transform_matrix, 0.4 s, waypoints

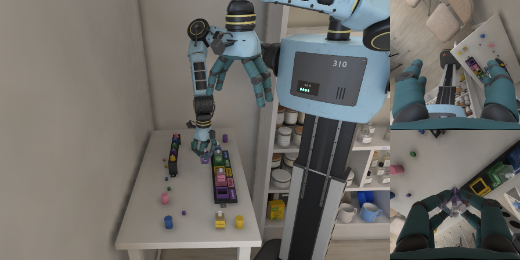R 239 -377 153, -1 0 -100, -100 2 1, 10, tips 19 -13 129, 19 14 130, -19 14 130, -19 -14 130. L 467 -91 542, 0 0 -100, 0 -100 0, 112, tips 19 66 131, 19 -66 131, -19 -66 131, -19 66 131. Base. Camera 953 201 741, -67 -59 -46, -64 77 -4
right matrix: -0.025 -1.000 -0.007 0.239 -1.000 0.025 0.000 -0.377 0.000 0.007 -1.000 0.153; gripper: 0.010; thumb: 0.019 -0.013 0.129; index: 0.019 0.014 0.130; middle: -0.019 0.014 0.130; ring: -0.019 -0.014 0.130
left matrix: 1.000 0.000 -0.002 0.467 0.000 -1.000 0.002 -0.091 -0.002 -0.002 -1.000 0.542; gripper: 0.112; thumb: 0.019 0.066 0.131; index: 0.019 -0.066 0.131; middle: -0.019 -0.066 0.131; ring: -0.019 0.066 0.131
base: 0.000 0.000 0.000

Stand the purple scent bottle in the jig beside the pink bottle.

right matrix: -0.083 -0.997 0.000 0.270 -0.997 0.083 -0.006 -0.283 0.005 -0.001 -1.000 0.115; gripper: 0.000; thumb: 0.019 0.009 0.118; index: 0.019 -0.019 0.109; middle: -0.019 -0.019 0.109; ring: -0.019 0.019 0.109
left matrix: 1.000 0.000 -0.001 0.467 0.000 -1.000 0.001 -0.091 -0.001 -0.001 -1.000 0.542
